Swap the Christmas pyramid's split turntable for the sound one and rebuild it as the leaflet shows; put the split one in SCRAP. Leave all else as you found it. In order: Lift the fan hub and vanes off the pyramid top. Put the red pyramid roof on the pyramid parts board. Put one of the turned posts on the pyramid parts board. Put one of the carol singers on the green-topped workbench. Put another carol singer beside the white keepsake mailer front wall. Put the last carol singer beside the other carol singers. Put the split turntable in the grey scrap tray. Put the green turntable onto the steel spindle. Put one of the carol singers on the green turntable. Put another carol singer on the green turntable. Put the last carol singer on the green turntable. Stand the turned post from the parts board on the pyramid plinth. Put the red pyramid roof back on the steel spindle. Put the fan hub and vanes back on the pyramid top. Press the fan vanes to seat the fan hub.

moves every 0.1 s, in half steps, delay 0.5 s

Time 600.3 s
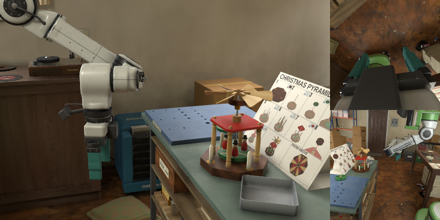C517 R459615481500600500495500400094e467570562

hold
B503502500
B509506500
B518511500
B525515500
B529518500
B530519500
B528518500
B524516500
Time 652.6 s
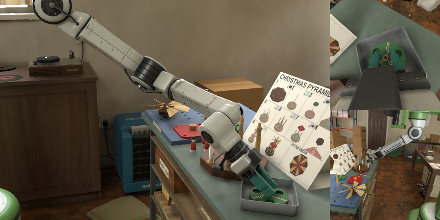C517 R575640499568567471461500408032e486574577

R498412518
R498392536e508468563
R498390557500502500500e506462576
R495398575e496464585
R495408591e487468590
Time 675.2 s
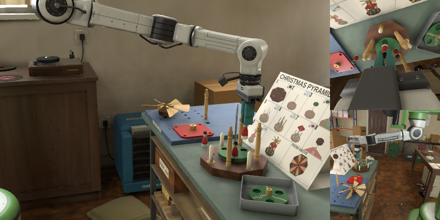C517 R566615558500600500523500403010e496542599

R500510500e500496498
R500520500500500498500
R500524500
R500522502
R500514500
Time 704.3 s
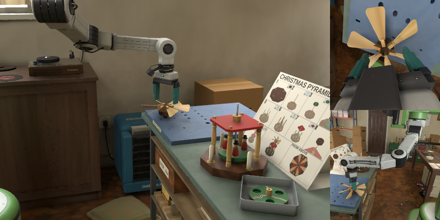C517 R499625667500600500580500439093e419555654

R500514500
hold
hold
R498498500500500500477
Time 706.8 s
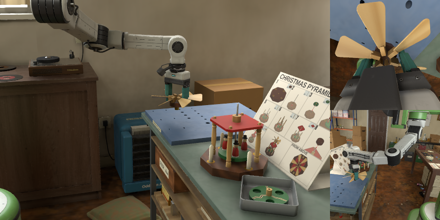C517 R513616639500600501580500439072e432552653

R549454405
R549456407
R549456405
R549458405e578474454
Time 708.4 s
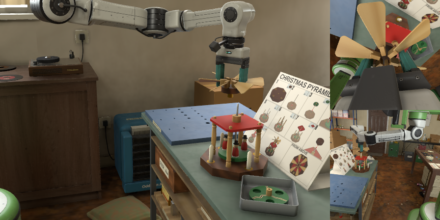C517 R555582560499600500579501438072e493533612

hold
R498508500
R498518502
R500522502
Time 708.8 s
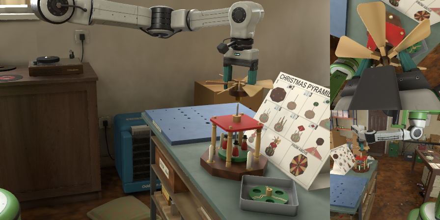C517 R557582554500600500579500438072e495533607

R500518500
R500510500
hold
hold
hold
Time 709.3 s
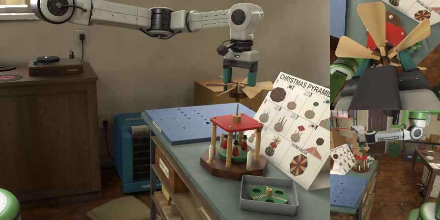C517 R557585555500600500579500438072e495535607

R500506498
R500512498
R500514500
R498512500
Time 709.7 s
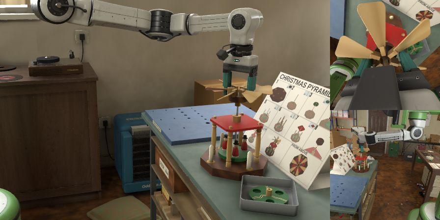C517 R557587555500600500579500438072e494536607

R498508500
hold
hold
R500504502502500502522
hold
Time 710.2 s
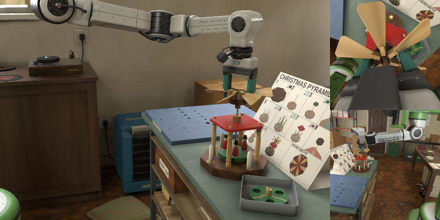C517 R557590555500600500579500438072e494537607

R500504500500500500500
hold
hold
hold
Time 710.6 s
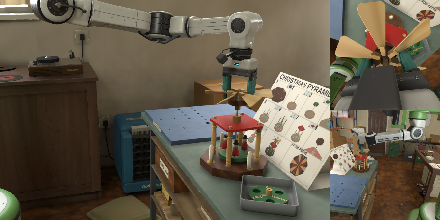C517 R557590555499600500579501438072e494537607

hold
hold
R500492500
R498480500
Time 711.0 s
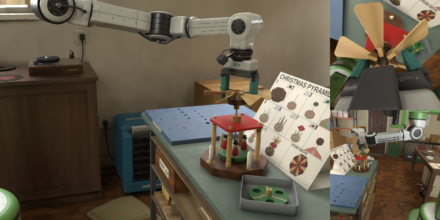C517 R557590555499600500578501438094e494538607

R498466500500498500500
R500456500
R500454498500498498500e504472504
R500462498
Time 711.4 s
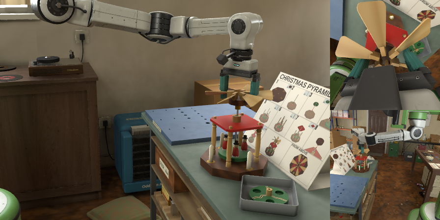C517 R557590555499600500579501438094e494537607

R500476500500498500500
R500490500
hold
hold
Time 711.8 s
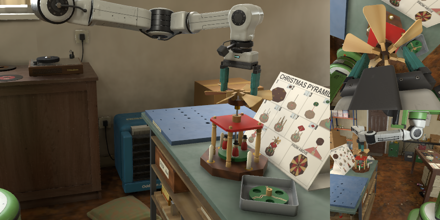C517 R557582555500600500579500439094e495533607

R500498500500500500460
R500498500500500500460
R500500500500500500460
hold
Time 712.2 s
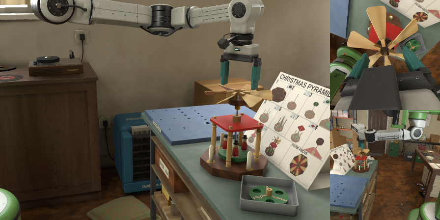C517 R557579555500600500580500440094e495531607

hold
R498498500500500500460
R498498500500500500460
R500498500500500500463
R500500500
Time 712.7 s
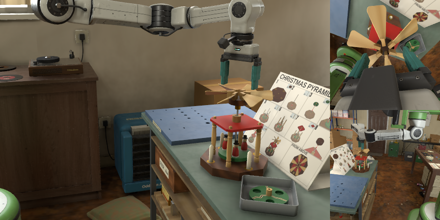C517 R557579555500600500580500440089e495531607

hold
hold
hold
R500504500
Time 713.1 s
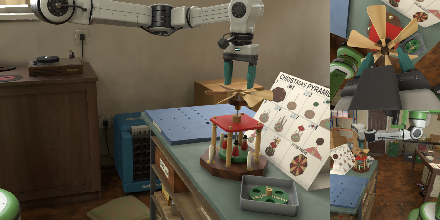C517 R557579555500600500580500440054e495531607

R500512500
R500518500
R500520498
R500518498
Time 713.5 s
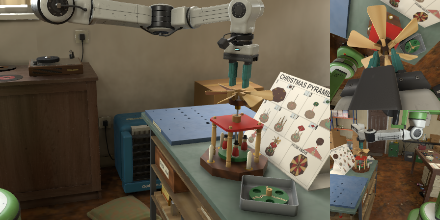C517 R557579555500600500580500440034e495531607

hold
hold
R498492502
R496474502500500500540
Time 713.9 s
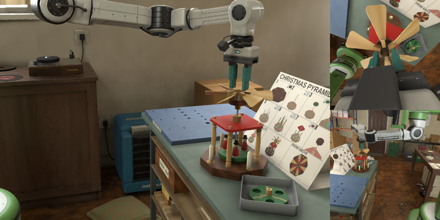C517 R557581555500600500580500440034e495533607

R488444501500500500540
R478424500500500500540e498458516
R464420504500500500540e493448527
R454430505500500500540e486434538
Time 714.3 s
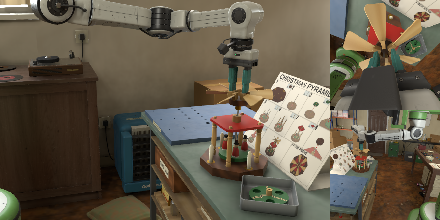C517 R557583554500600500580500440034e495533607

R456450504500500500540e483442536
R468468503500500502536e490464521
R484486500
hold
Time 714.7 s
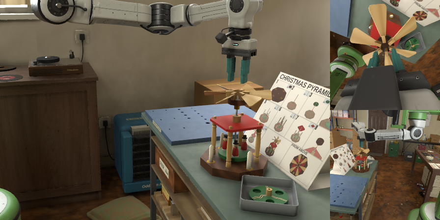C517 R554570555500600500580500440044e494526611

hold
R500498500
hold
hold
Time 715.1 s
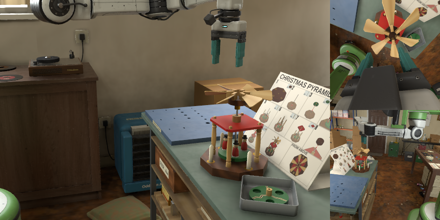C517 R546561556500600500580500440079e492517616

hold
hold
hold
hold
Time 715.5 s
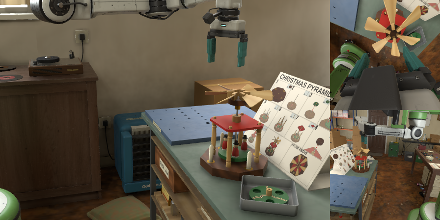C517 R546561556500600500580500440094e492517616

hold
hold
hold
hold
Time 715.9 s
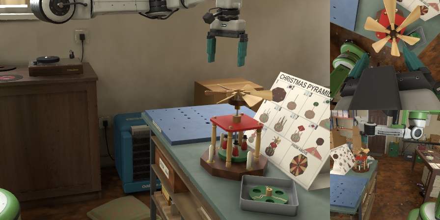C517 R546561556500600500580500440094e492517616

hold
hold
hold
hold
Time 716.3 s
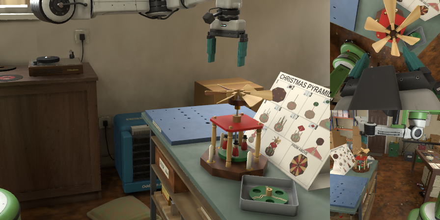C517 R546561556500600500580500440094e492517616

done
